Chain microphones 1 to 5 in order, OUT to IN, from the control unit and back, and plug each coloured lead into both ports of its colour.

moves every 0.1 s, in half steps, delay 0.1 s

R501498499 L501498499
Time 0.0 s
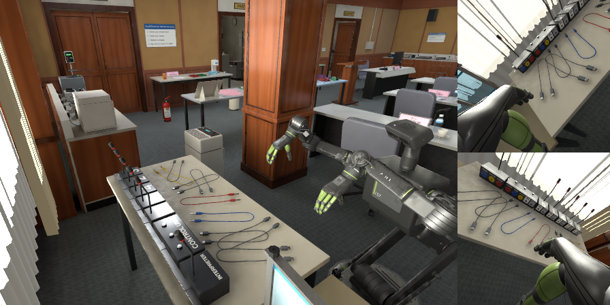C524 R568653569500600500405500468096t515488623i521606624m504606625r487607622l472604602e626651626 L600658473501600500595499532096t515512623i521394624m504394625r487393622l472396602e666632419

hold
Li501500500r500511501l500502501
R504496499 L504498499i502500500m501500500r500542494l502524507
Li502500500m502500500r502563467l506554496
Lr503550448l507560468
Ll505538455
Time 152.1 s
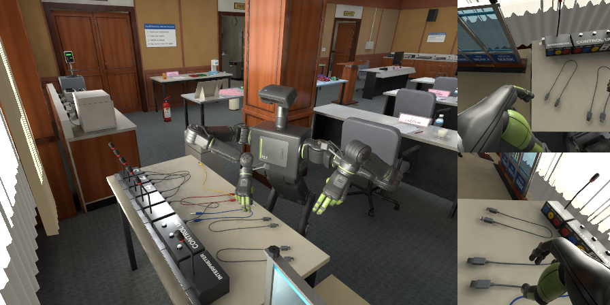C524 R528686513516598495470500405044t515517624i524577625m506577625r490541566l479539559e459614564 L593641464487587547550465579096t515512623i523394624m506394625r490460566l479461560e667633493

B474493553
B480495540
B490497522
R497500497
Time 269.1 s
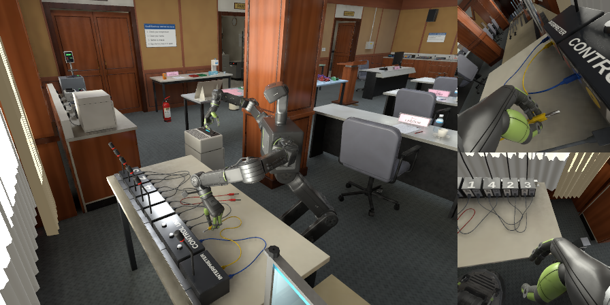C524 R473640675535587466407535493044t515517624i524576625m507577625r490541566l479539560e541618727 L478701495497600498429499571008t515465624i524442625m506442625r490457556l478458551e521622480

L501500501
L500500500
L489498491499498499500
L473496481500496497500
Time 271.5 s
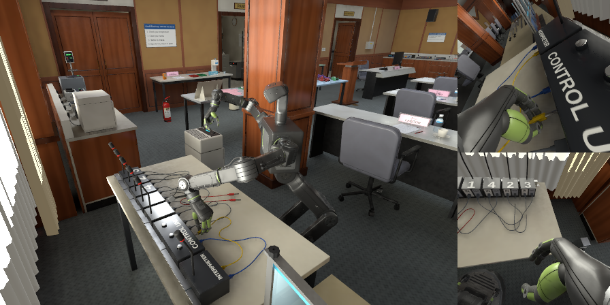C524 R473640675535587466407535493044t515517624i524576625m507577625r490541566l479539560e541618727 L467701488499600498427500569008t516465624i523442625m506442625r490457556l478458551e515624484

L527496513
L513498507t502487496i498509497
hold
hold
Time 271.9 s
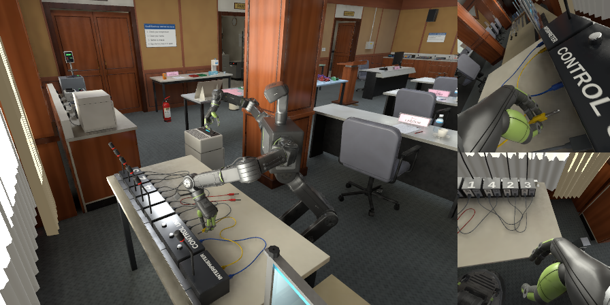C524 R473640676535587466407535493044t515517624i524576625m507577625r490541566l479539560e541618727 L471701491498600498427500569008t516465624i524442625m506442625r490457556l478458551e518623482

L503498500
Lt502486495
hold
L500498497499504504500
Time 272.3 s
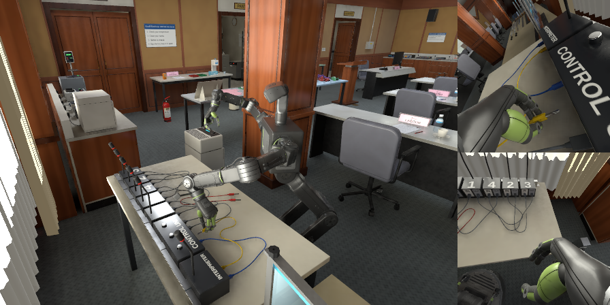C524 R473640676535587466407535493044t515517624i524576625m507577625r490541566l479539560e541618727 L471701491498600498427500569008t515465624i524442625m506442625r490457556l478458551e518623482

L499496496496508507500
L499496493493510510500
L496496493493510513500
L493496490494508511500
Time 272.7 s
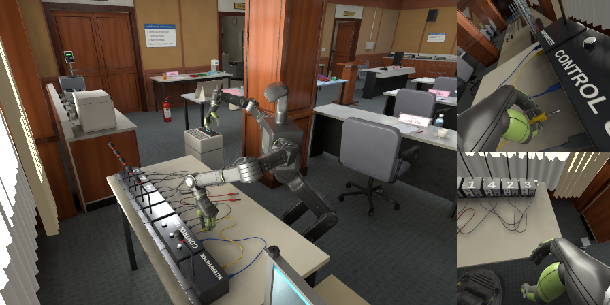C524 R473640676535587466407535493044t515517624i524576625m507577625r490541566l479539560e541618727 L471700490493600494432499573008t515465624i524442625m506442625r490457556l478458551e519623481

L489496489496506507500
L487498490
L487500490
L492500491
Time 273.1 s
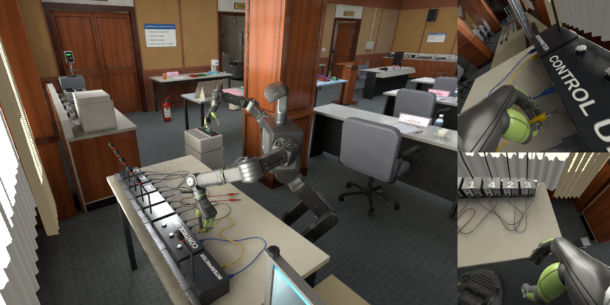C524 R473640676535587466407535493044t515517624i524576625m507577625r490541566l479539560e541618727 L468700487488599492434498575008t515465624i524442625m506442625r490457556l478458551e520622481

L494498494
L494498494i498510496
L494498494
L494498494
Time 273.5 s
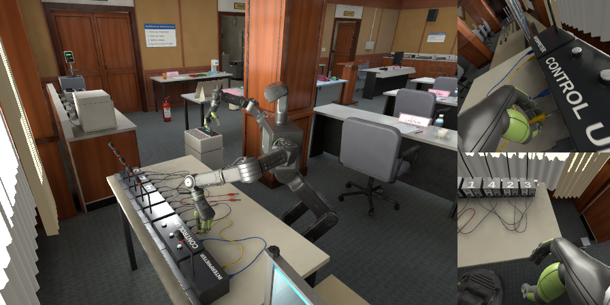C524 R473640676535587466407535493044t515517624i524576625m507577625r490541566l479539560e541618727 L466700486488599492434498575008t515465624i524442625m506442625r490457556l478458551e519622482

L493498496
L492498494t503484495m500506498
L489496491
Lt504485495m500507497
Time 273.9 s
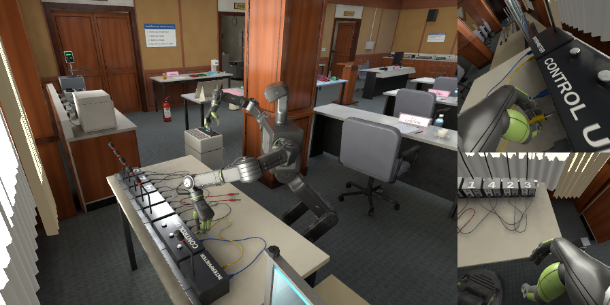C524 R474640676535587466407535493044t515517624i524576625m507577625r490541566l479539560e541618727 L465700485489599492434498575008t514465624i524443625m506441625r490457556l478458551e518623482

Lt505485495
hold
hold
L500498500
L510498507
